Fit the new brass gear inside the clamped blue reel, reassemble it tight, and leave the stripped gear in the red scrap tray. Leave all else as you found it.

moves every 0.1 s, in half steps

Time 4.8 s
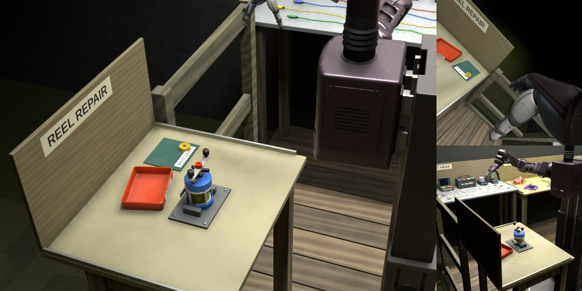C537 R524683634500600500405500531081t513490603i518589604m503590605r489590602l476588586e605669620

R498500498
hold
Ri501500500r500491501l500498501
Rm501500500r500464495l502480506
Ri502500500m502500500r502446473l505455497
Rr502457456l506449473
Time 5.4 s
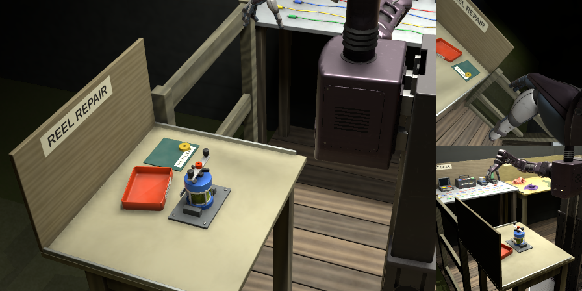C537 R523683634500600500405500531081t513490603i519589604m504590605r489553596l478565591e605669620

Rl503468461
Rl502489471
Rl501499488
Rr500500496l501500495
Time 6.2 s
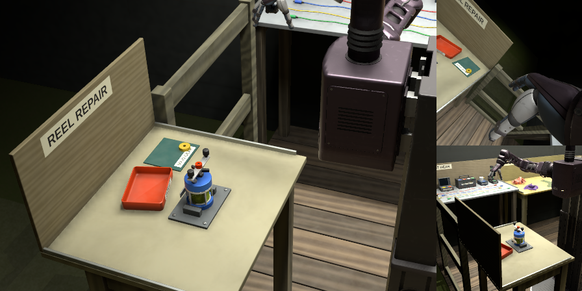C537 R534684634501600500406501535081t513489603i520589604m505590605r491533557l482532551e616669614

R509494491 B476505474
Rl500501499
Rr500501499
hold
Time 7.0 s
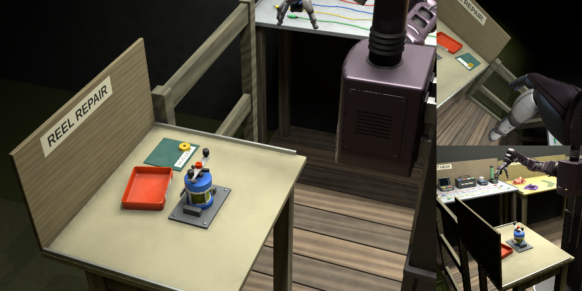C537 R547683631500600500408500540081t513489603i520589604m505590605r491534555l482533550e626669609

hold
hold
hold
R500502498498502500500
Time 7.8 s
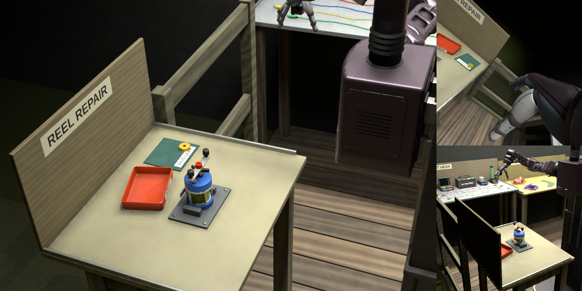C537 R547686631499600496410500543081t513489603i520589604m505590605r491534555l482533550e627671609

R500524496488510503500e500524496
R497530494484512503500e503528494
R493534493482514506500e499534494
R489540491480514506500e495538494
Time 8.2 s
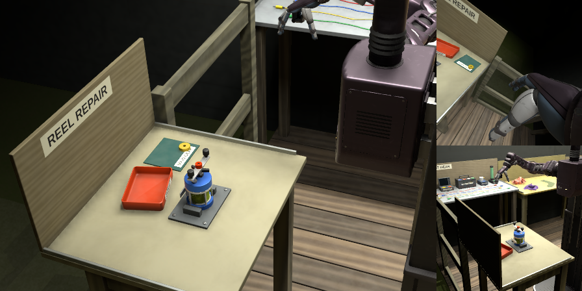C537 R546691631495599487413502550081t513489603i520589604m505590605r491534555l482533550e627676608

R485544487480514506500e495544492
R478546482479514508500e489546493
R469548475475514508500e485550493
R461550470473512509500e477554494
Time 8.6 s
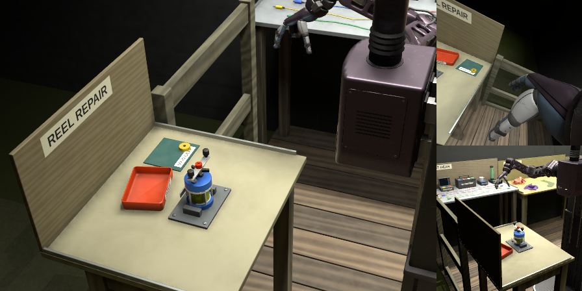C537 R542701627488595472418507557081t513489603i520589604m505590605r491534555l482533550e625685607

R452550462471510509500e469556495
R441550453471508509500e461558496
R432546444471506509500e453558496
R421540433471502509500e443556497
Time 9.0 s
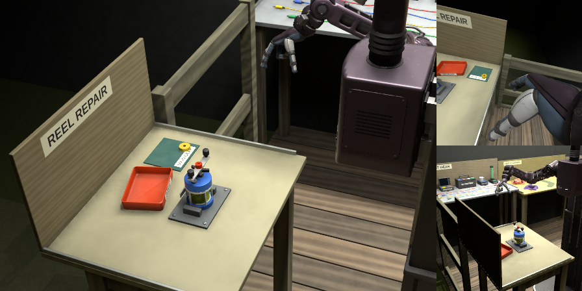C537 R531710617481587454421515560081t513489603i520589604m505590605r491534555l482533550e617696606

R412532424471498507500e434552500
R405524412471494507500e424548501
R402516403472492507500e416542502
R400506393474488504500e410534500
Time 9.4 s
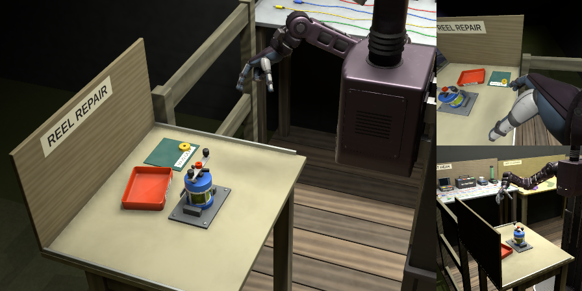C537 R516715603480577439419522555081t513489603i520589604m505590605r491534555l482533550e602706606

R403496385478486504500e402524501
R406486378484482502500e398512502
R414480372488480501500e394500502
R423476369494480501500e392486502
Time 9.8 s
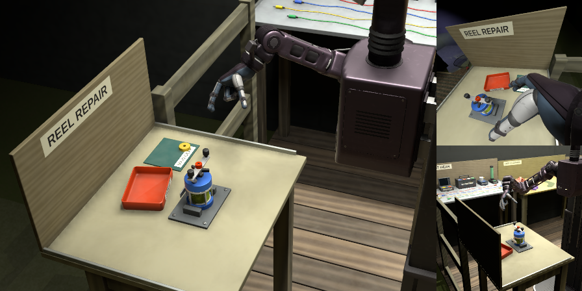C537 R497713579486567427414527542081t513489603i520589604m505590605r491534555l482533550e581708606

R435476367498478498500e394476502
R448476372504478498500e396464500
R458478377510478497500e399452497
R471484386516480497500e403440497
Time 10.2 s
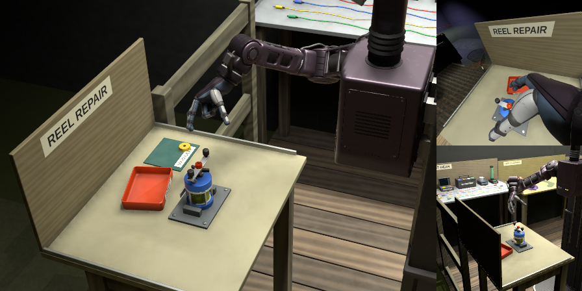C537 R484708550500569427408529527081t513489603i520589604m505590605r491534555l482533550e559702606

R480490397520482496500e411432494
R488498413522486498500e419426492
R493504428526488498500e427420489
R499510444530490497500e435414488
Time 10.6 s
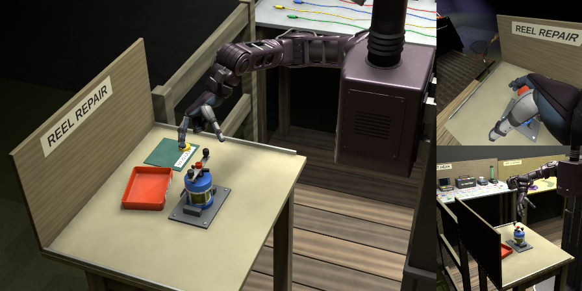C537 R481708533508579439406527522081t513489603i520589604m505590605r491534555l482533550e542687604

R500514462532494499500e442410483
R500516478534496501500e455412486
R499518494534498501500e462414483
R499516508534502501500e468420479
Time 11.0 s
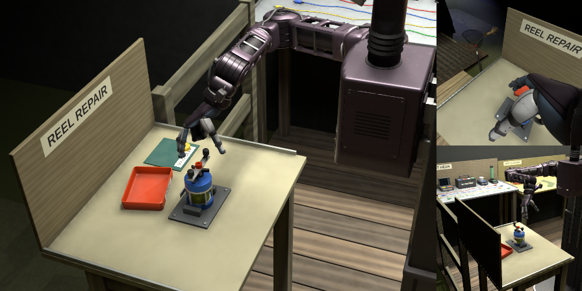C537 R481712529510591459405521524081t513489603i520589604m505590605r491534555l482533550e532670601

R496514518532504503500
R494512527531506505500e482422480
R495508533529506505500e486414477
R493502537529506505500e490424479
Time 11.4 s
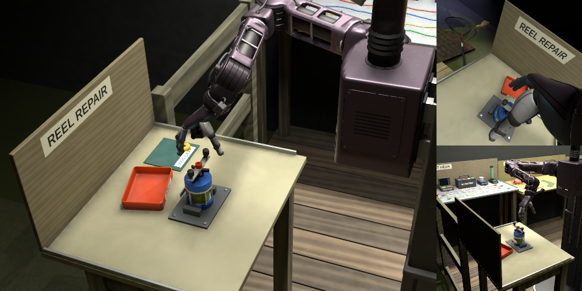C537 R480715535506598479406513531081t513489603i520589604m505590605r491534555l482533550e529655597

R495500537524506504500e494444480
R493498537520508504500e498448484
R495496533518506504500e498458484
R497496528516506504500e499466486
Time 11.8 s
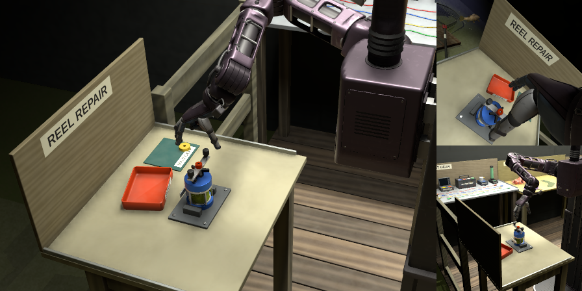C537 R478715542502600492407505536081t513489603i520589604m505590605r491534555l482533550e528644594

R498496522512504503500e501472490
R497496514508504503500
R499496506
hold
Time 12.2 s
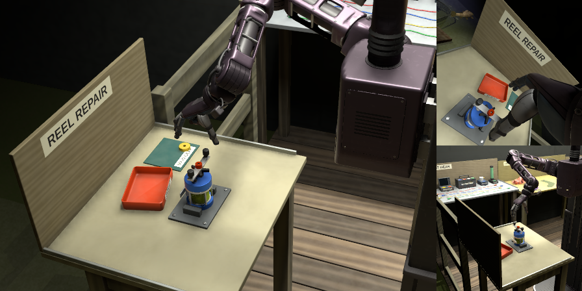C537 R478714547500600499408500539081t513489603i520589604m505590605r491534555l482533550e528641592

hold
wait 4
R501500494
hold
hold
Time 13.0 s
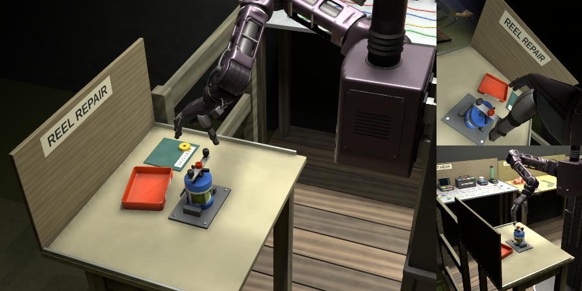C537 R478714547500600499408500540081t513489603i520589604m505590605r491534555l482533550e528641592

hold
R500504500502508500500t500506501i500492501m500493500e493488485
R500510502502518500500t500512501i500485501m500488500e485480473
R500516502500528500500t500513501m500488500e481478464
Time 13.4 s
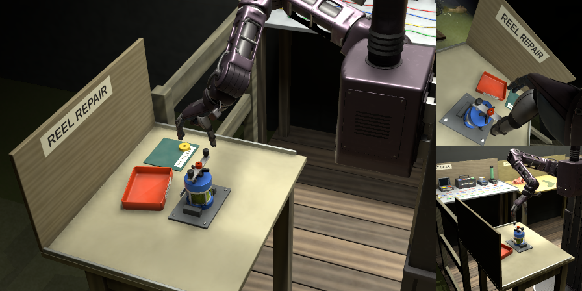C537 R478715547500600500412500547069t513498605i520578606m505581605r491534555l482533550e527639590

R500518502500534500500t500512500i500489500m500488500e476486458
R498520504502538500500t500512500i500489500m500488500e477498466
R499520506502538500500t500513500i500488500m500488500e477510472
R501522506500536500500t500513500i500488500m500488500e480516478
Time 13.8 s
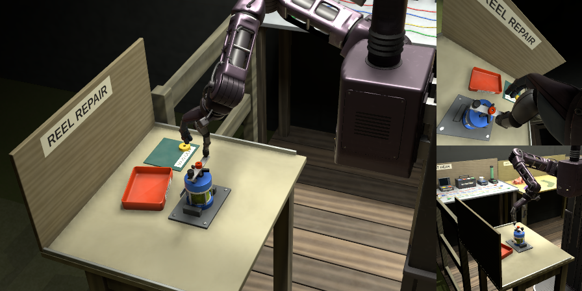C537 R477720549500600500426500568040t513513605i520564606m505566605r491534555l482533550e522638583

R500522504500536500500t500510500i500495500m500490500e479510472
R500520502502536500500t500503500i500495500m500495500e479500464
R500520502502536500500t500503500i500498500m500497500e478496456
R500518500500536500500t501509498i500493499m500495499e480498456
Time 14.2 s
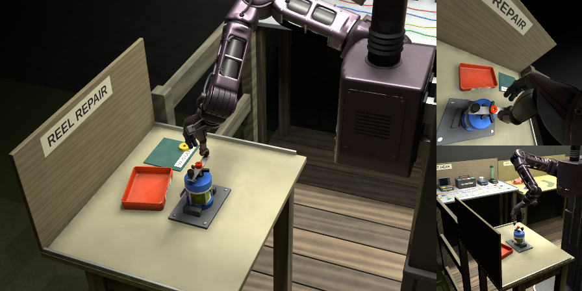C537 R477724550500600501446500584026t513520605i520558606m505559605r491534555l482533550e518639576

R500518500500538500500t500502500i500499500m500499500e483504465
R500516500500538500500e485504467
R500516500500536500500e485504465
R500514500500532500500e487506471
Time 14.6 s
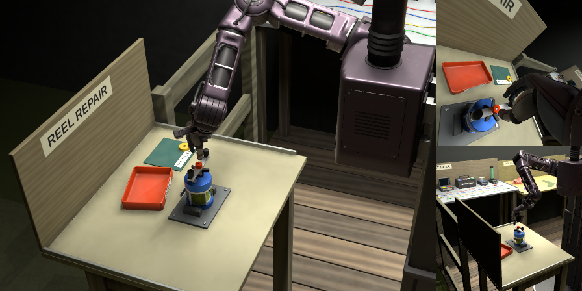C537 R477727550500600500469500595023t513521605i520557605m505558605r491534555l482533550e515639569

R502510498502526500500i500501500
R502506498502514500500
hold
hold
R502500498500500500500
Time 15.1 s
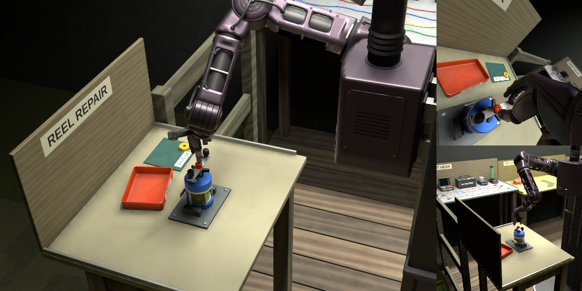C537 R477729550500600501477499597024t513521605i520558605m505558605r491534555l482533550e514641566

hold
R502502496
R501504494e498510504
R503508494e499514506
R502510496e499514506
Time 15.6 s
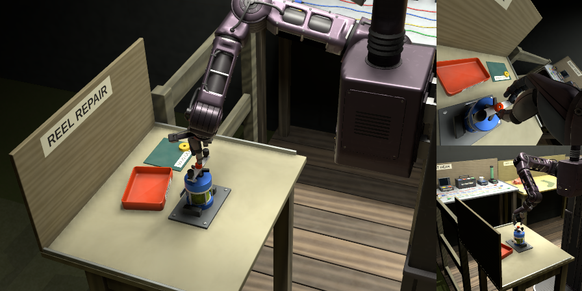C537 R477730549500600501477500597024t513521605i520558605m505558605r491534555l482533550e513643567

R502512498
R502512498
R502512498
R502510498
